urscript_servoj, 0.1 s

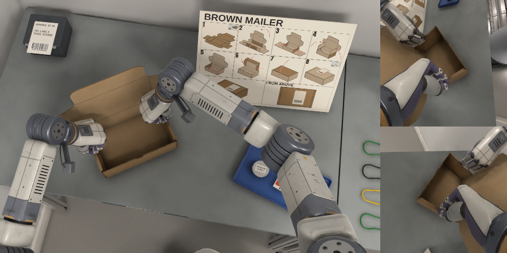R joints 51 13 -54 66 65 -81 -58, 570 -37 85, 4 -23 -97, -11 96 -24, 0, tips 11 36 125, 20 40 122, 5 46 122, -12 48 122, -27 49 109. L joints 39 31 -41 84 65 -83 -52, 540 184 87, -2 24 -97, -12 96 24, 0, tips 13 -38 124, 21 -47 124, 4 -47 123, -12 -51 121, -28 -53 109. Torso joints 839. Camera 129 4 1245, 32 -9 -94, -29 -96 -1
servoj([0.8931, 0.2225, -0.9467, 1.1556, 1.1376, -1.4122, -1.0176]) # right
rq_move(255) # right
set_thumb([0.011, 0.036, 0.125]) # right
set_index([0.020, 0.040, 0.122]) # right
set_middle([0.005, 0.046, 0.122]) # right
set_ring([-0.012, 0.048, 0.122]) # right
set_little([-0.027, 0.049, 0.109]) # right
servoj([0.6863, 0.5446, -0.7236, 1.4627, 1.1311, -1.4539, -0.9115]) # left
rq_move(255) # left
set_thumb([0.013, -0.038, 0.124]) # left
set_index([0.021, -0.047, 0.124]) # left
set_middle([0.004, -0.047, 0.123]) # left
set_ring([-0.012, -0.051, 0.121]) # left
set_little([-0.028, -0.053, 0.109]) # left
set_torso([0.839])

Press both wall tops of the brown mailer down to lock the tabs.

servoj([0.8828, 0.2183, -0.9498, 1.1022, 1.1377, -1.3936, -1.0547]) # right
set_thumb([0.015, 0.048, 0.122]) # right
set_index([0.020, 0.044, 0.124]) # right
set_middle([0.005, 0.049, 0.124]) # right
set_ring([-0.013, 0.047, 0.122]) # right
servoj([0.7097, 0.5389, -0.7226, 1.4619, 1.1421, -1.4840, -0.8964]) # left
set_thumb([0.014, -0.043, 0.123]) # left
set_index([0.022, -0.051, 0.125]) # left
set_middle([0.004, -0.050, 0.124]) # left
set_ring([-0.012, -0.052, 0.122]) # left
set_torso([0.838])
